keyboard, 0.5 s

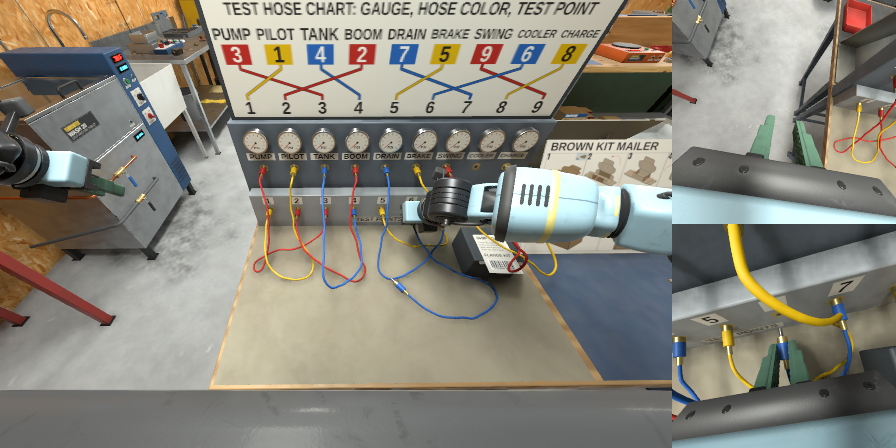R 209 468 452, -1 82 57, 100 0 1, 14. L -439 292 363, -1 82 57, 100 1 0, 27. Base. Head 0 47. Camera 551, 0 73 68, 100 0 0

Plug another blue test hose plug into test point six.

R> d1 w1 x14
